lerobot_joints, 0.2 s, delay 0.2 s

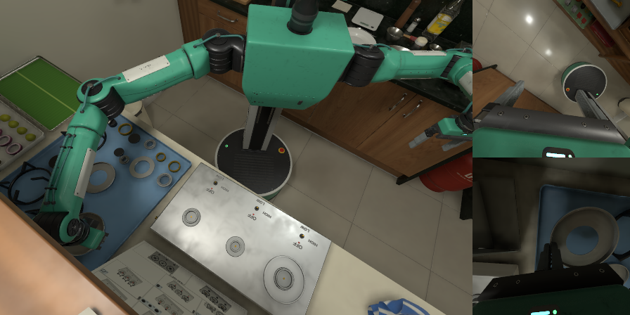R joints 81 59 -82 64 85 -87 18, 666 -572 88, 1 -1 -100, -23 -97 0, 3. L joints 103 105 -81 130 -79 109 -154, 312 503 245, 0 0 -100, 0 -100 0, 110. Torso joints 608. Base. Camera 726 -186 833, -46 4 -89, -6 100 7
{"right_j1.pos": 80.8, "right_j2.pos": 58.7, "right_j3.pos": -82.4, "right_j4.pos": 63.8, "right_j5.pos": 85.5, "right_j6.pos": -87.2, "right_j7.pos": 18.2, "right_grip.pos": 3, "left_j1.pos": 103.3, "left_j2.pos": 104.9, "left_j3.pos": -81.3, "left_j4.pos": 129.7, "left_j5.pos": -78.5, "left_j6.pos": 108.7, "left_j7.pos": -153.5, "left_grip.pos": 100, "t1.pos": 608.3, "forward.pos": 0.0, "left.pos": 0.0, "turn_left.pos": 0.0}

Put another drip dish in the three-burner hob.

{"right_j1.pos": 85.4, "right_j2.pos": 60.1, "right_j3.pos": -84.6, "right_j4.pos": 80.4, "right_j5.pos": 87.0, "right_j6.pos": -91.0, "right_j7.pos": 34.1, "right_grip.pos": 0, "left_j1.pos": 103.1, "left_j2.pos": 104.6, "left_j3.pos": -80.4, "left_j4.pos": 129.5, "left_j5.pos": -78.1, "left_j6.pos": 109.2, "left_j7.pos": -153.4, "left_grip.pos": 100, "t1.pos": 604.1, "forward.pos": 0.0, "left.pos": 0.0, "turn_left.pos": 0.0}
